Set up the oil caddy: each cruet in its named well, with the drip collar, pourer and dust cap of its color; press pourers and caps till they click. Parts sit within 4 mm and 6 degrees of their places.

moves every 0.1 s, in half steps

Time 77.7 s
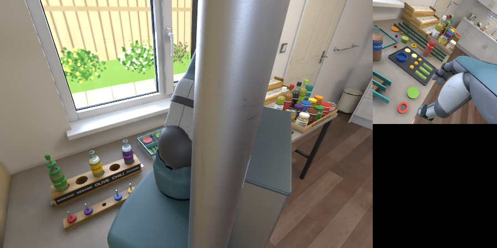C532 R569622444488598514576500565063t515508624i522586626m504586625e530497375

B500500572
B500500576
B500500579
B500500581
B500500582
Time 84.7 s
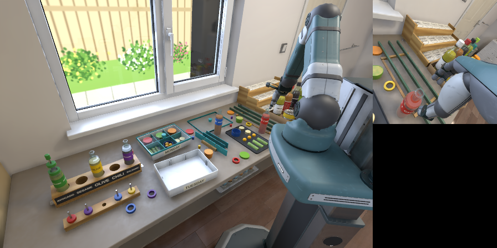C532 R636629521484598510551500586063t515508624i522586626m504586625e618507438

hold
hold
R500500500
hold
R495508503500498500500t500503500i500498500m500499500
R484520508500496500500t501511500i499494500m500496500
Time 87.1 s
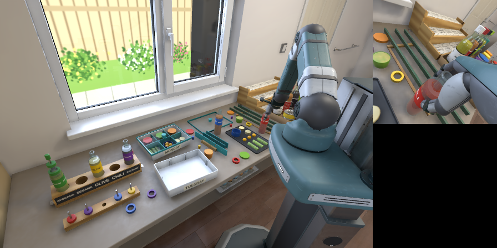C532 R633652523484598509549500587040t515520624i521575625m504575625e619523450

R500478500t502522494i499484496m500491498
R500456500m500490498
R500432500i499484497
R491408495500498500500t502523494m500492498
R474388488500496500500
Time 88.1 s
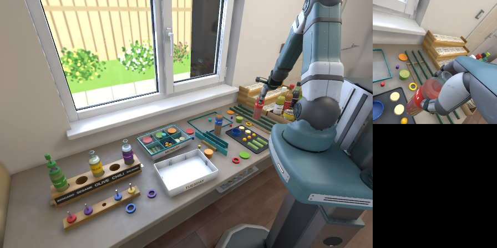C532 R610617512483598507536500593039t515521624i521574625m503574625e606496427

R373484447500474500500
R371484448498472501500
R371484448498470501500
R370482449498470501500
R369482447498468501500
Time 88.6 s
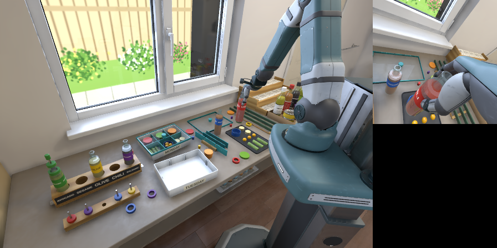C532 R578613496482598502510500599039t515521624i521574625m503574625e595490416

R369484447500468500500
R369484447500468500500
R369482447500466500500
R368482445498466501500
R367482443498466501500
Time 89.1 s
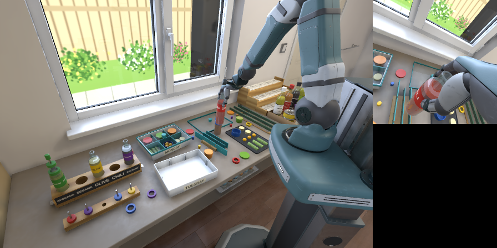C532 R546608482483598496480500598039t515521624i521574625m503574625e587487408

R367484443500466500500
R370484444501466502500
R370482444501468502500
R369482442498468501500
R369482442498470501500
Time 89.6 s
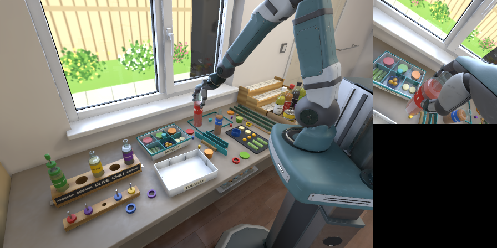C532 R514604466485599492452500587039t515521624i521574625m503574625e578487403

R369482442501470502500
R369484442501472502500
R369482442500472500500
R371484441500474500500
R371484441501476502500
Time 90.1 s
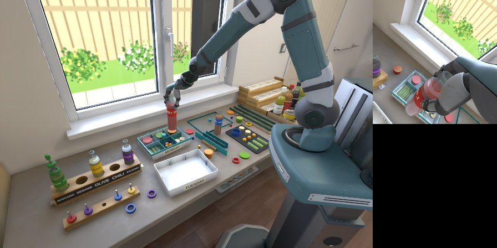C532 R481600451488599488431500572039t515521624i521574625m503574625e566491401

R371482441499478503500
R372482441500480500500
R373482442500480500500
R373482442501480502500
R373484442501482502500
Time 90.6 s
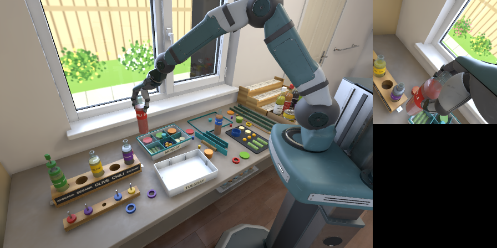C532 R448595435491599486418501557039t515521624i521574625m503574625e550500400

R373490442499484503500
R373498442499486503500
R387528449501486502500
R411570459501490502500
R440604474499494503500
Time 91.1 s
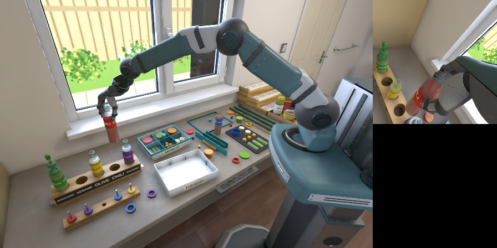C532 R419600421493599485411501546039t515521624i521574625m503574625e531520397

R471622486
R491618495
R500600500
R500572500
R500546500
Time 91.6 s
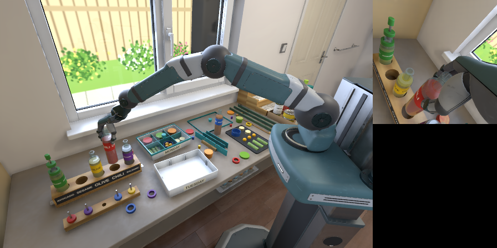C532 R415628419493599485411500545038t515521624i521574625m503574625e523536398

R500524500
R503508501
hold
hold
R500498500
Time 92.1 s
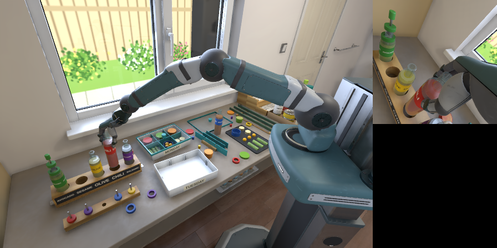C532 R415631419492599485411500545038t515521624i521574625m503574625e522538398

R500502500
R500508500
R500510500t501523495m502492498
R502510499
R502514499
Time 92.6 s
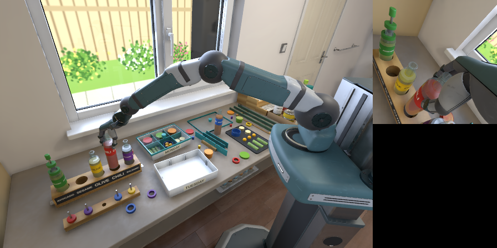C532 R415633419492599485411500545038t515521624i521574625m504574625e521539399

R502520499
R500528500
R500538500
R500544500
R500544500
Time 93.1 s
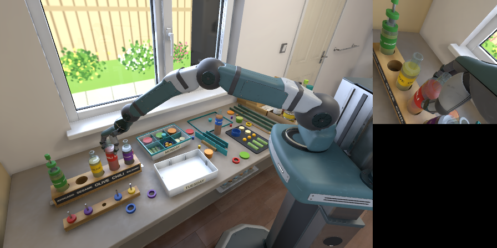C532 R415643419492599485411500545038t515520624i522574625m505574625e520545399

R502538499
R501526502
R501512502
hold
R502500499
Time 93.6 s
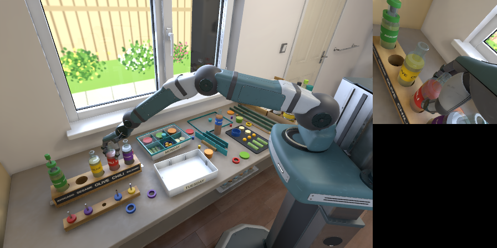C532 R415649419492599485411500545038t515520624i522574625m505574625e519550399

Rt503523494m500492498
hold
R500498500t501512498i499492499m500496499
Rt499500500i500499500m501500500
R500496500t500498500i500502500m500502500
Rt500496500i500504500m500504500
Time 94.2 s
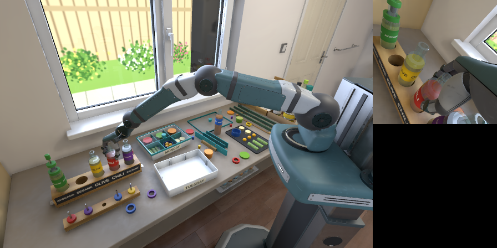C532 R415649419492599485411500545042t515518625i522575626m505576625e519550399

R500484500t500492500i500509500m500509500
R502466499t500492500
R503442501t500495500i500504500m500503500
R503420501t501499500i499500500
R523412506500502500500
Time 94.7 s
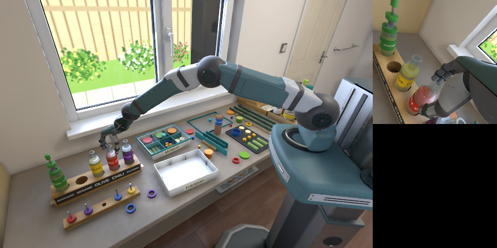C532 R415637419492599485411500545058t515510625i521583626m504583625e521541399

R563418518500504500500
R597440528501506497500
R617468533501508497500
R622494535504506496500
R624508534508502494500
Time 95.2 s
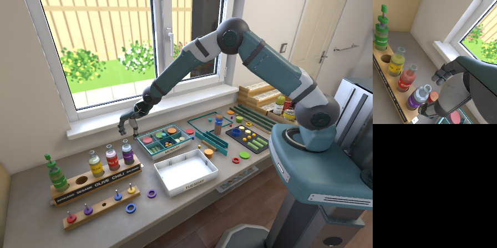C532 R440624427492599487413499550057t515511625i521583626m504583625e535516401

R624518534510498493500
R625524536512496492500
R622532535511496490500
R620542534511498490500
R613556533507502492500
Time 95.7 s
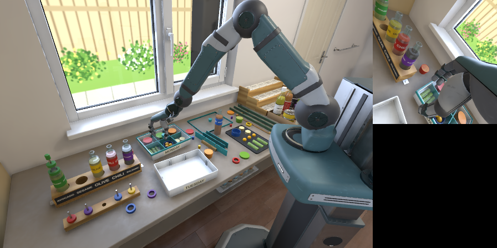C532 R473631437498600498412499548057t515511625i521583626m504583625e545506406

R601570533504506496500
R578578526503508496500
R551578517501506497500
R527564509500504500500
R512542505500502500500
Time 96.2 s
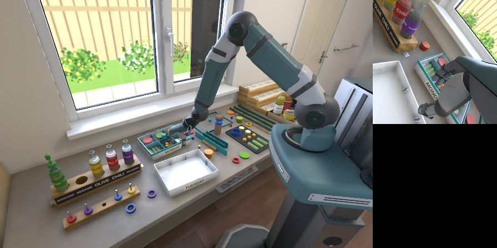C532 R490650443500600500415500553057t515511625i521583626m504583625e542515415

R505524502
R503510501
hold
hold
hold
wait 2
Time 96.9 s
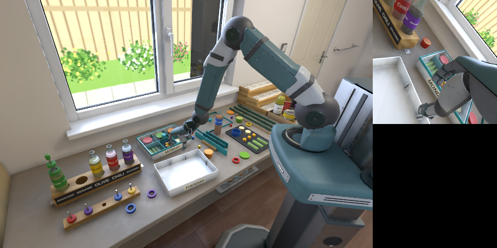C532 R491653443500600500415500553057t515511625i521583626m504583625e541517416

B491500500
B477500500
B462500500
B451500500
B445500500
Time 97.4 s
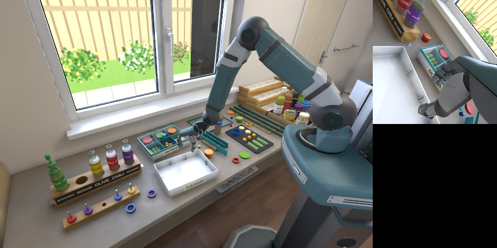C532 R506653441500600500415500553057t515511625i521583626m504583625e556517414

B446500500
B451500500
B461500500
B476500500
hold
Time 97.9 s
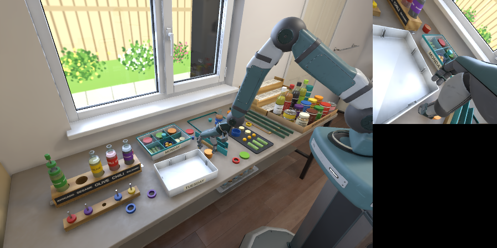C532 R529653439500600500415500553057t515511625i521583626m504583625e579517412

hold
hold
hold
hold
hold
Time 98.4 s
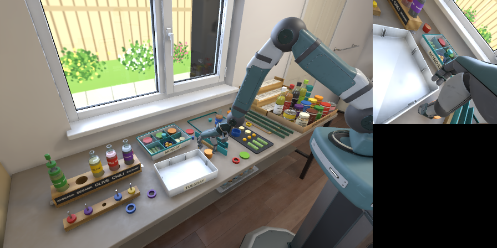C532 R529653439500600500415500553057t515511625i521583626m504583625e578517412

hold
hold
R520494504500504500500
R540488509500506500500
R565490515500512500500
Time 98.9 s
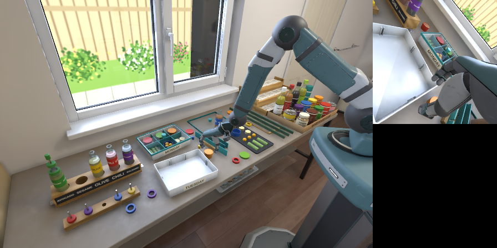C532 R532652440500600500417500555057t515511625i521583626m504583625e581515413

R588498516500516500500
R609504522500522500500
R620510525500524500500
R618526526500526500500
R608544525499526498500
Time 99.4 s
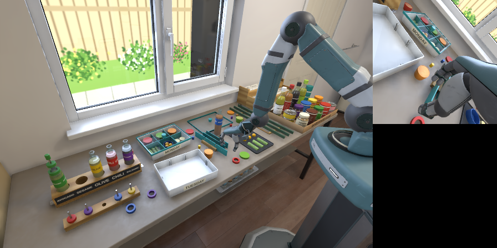C532 R560654446499600500429499571057t515511625i521583626m504583625e590514422

R580560518499520498500
R548562512502510499500
R523550506502504499500
R511532504
R505516502
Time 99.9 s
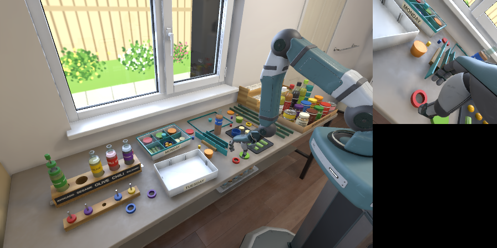C532 R572668449500600500437500577057t515511625i521583626m504583625e590527433

hold
hold
hold
R500514500t500505500i500496500m500495500
R498530501
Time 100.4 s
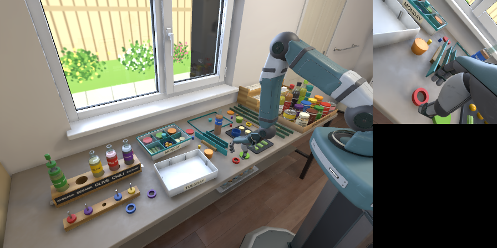C532 R572670449500600500437500577052t515513625i521581626m504580626e589529434

R498544501t500500499i501500500m500499500
R500550500t500506499i500496499m500498499
R500540500t499500500i500499500m500499500
R501524502t500507499i500494499m500497499
Rt500499500i501500500m499500500
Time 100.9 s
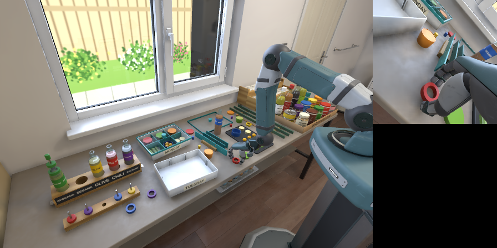C532 R572680449500600500437500577043t515518624i521576625m504577625e586540438

R500502500i500501500
Rm500501501
hold
Rt500505500i500494500m500494500
Rt500512500i500488500m500488500
Rt500508500i500491500m500492500
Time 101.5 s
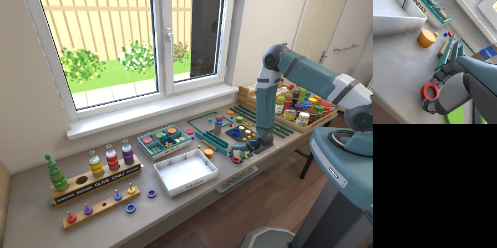C532 R572680449500600500437500577034t515521624i521571626m504571626e586540438

Rt500505499i500498499m500499499
Rt501511497i500496498m500499498
Rt501516496i500493498m500497498
R500498500t501514497i499492498
R500486500i499490498m500494499
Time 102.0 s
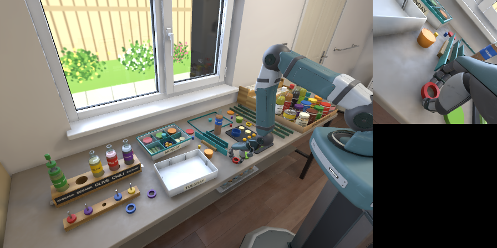C532 R572680449500600500437500577033t515524624i521572625m504572625e586540438

R500470500
R497448499
R488428495498498501500
R469408486500492500500
R446398477499484498500
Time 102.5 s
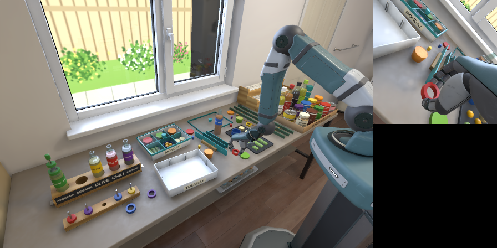C532 R567661447500600500433500575032t515523624i521571625m503571625e589523430

R420410468499478498500
R401428462500474500500
R390444458500472500500
R384450455500472500500
R382452451498474501500
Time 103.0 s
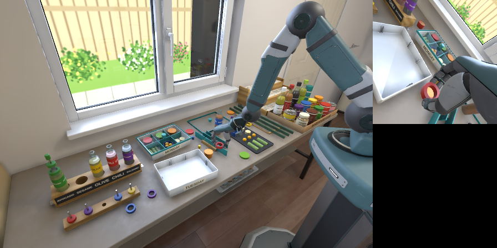C532 R541643436501600500417500556032t515523624i521571625m503571625e588507411

R382452451498476501500
R382452451498478501500
R383454453501478502500
R383454453501480502500
R384454450500482500500
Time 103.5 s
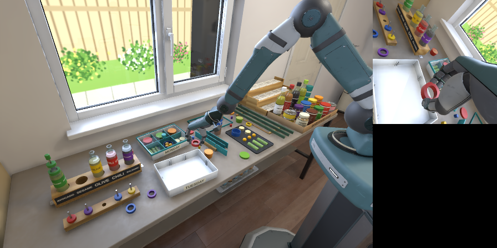C532 R510631423500600500408500538032t515523624i521571625m503571625e583504398

R384456450498482501500
R390460454501484502500
R405468462501488502500
R424476468498492501500
R448488477498494501500
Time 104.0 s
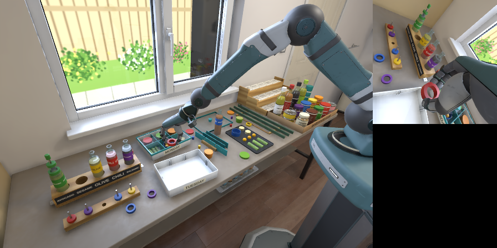C532 R485622413501600500404501527032t515523624i521571625m503571625e576509392

R469498486501496502500
R486502494
R496500497
hold
hold
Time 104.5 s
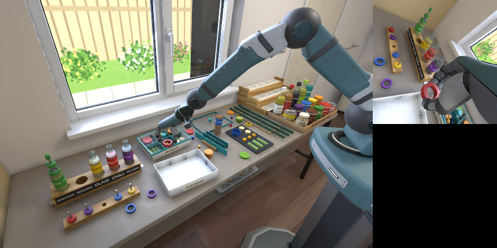C532 R482622411500600500403500525032t515523624i521571625m503571625e575511391

hold
B507500500
B518500500
B530500500
B541500500
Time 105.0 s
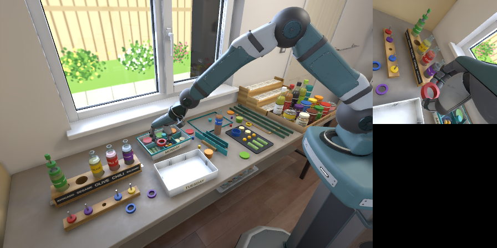C532 R473622412500600500403500526032t515523624i521571625m503571625e568511392

B551500500
B558500500
B562500500
B564500500
B563500500
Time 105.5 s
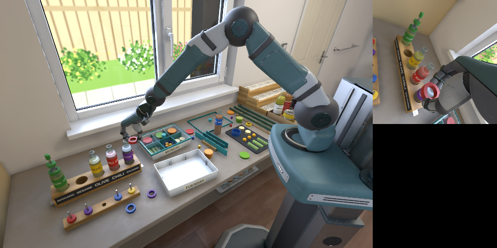C532 R441622416500600500403500526032t515523624i521571625m503571625e537511395

B559500500
B553500500
B545500500
B534500500
B522500500
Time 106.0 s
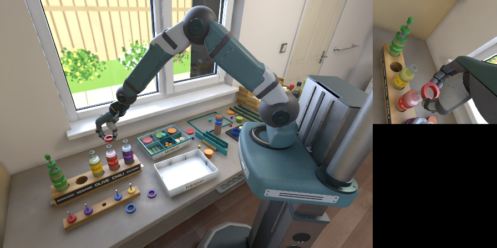C532 R416622419500600500403500526032t515523624i521571625m503571625e510511398

hold
hold
hold
hold
hold
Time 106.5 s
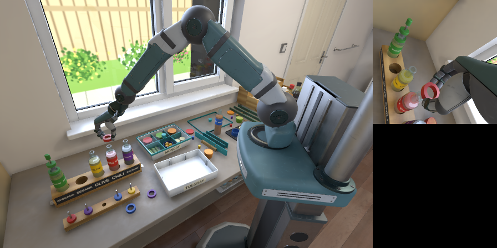C532 R415622419500600500403500526032t515523624i521571625m503571625e508511398

hold
hold
hold
hold
R498508501
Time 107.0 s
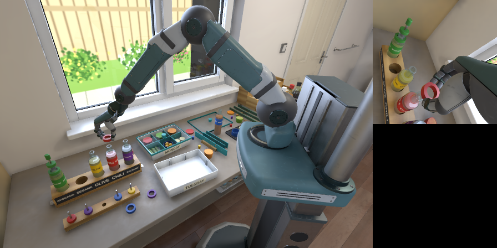C532 R415622419500600500403500526032t515523624i521571625m503571625e508511398

R496518500
R494528501
R496534500
R497530499
R500524500
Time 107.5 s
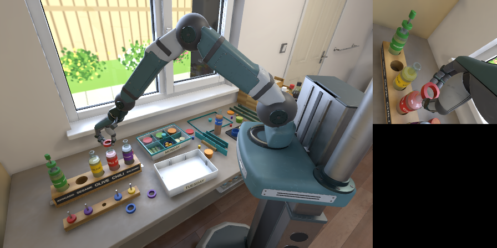C532 R414630419500600500403500525032t515523624i521571625m503571625e505515399

R500522500
R500526500
R500534500
R500540500
R500536500
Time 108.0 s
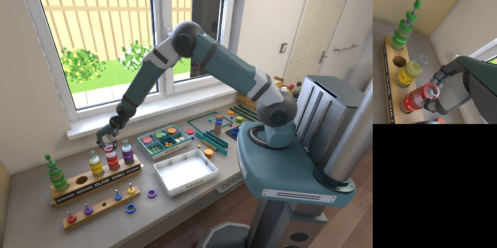C532 R414638419500600500403500525032t515523624i521571625m503571625e501520400

R502524499
R502510499
R500502500
hold
Rt500514497
Rt500510498i500493499m501497499
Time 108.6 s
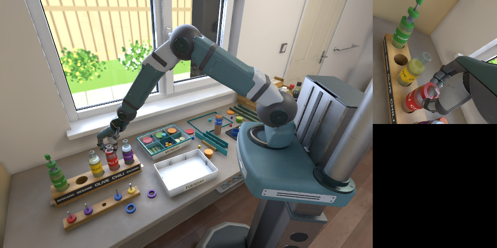C532 R414641419500600500403500525032t515523624i521571625m503571625e500522400

Rt500503500i500498500m500499500
R500498500t501499500i500501500m500501500
R500496500t501497500i500503500m500503500
R500494500t500495500i500505500m500505500
R500478500t500490500i500510500m500509500
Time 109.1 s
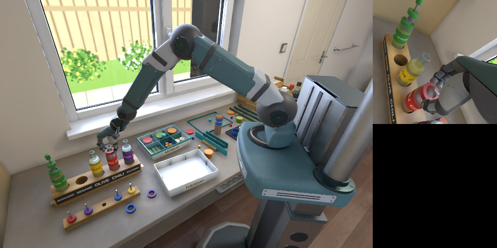C532 R414640419500600500403500525039t515520624i521574625m504574625e500522400

R504458503t500492500i500507500
R521440510500502500500
R541436524500506500500t500499500
R572450542500512500500
R598470558500516500500
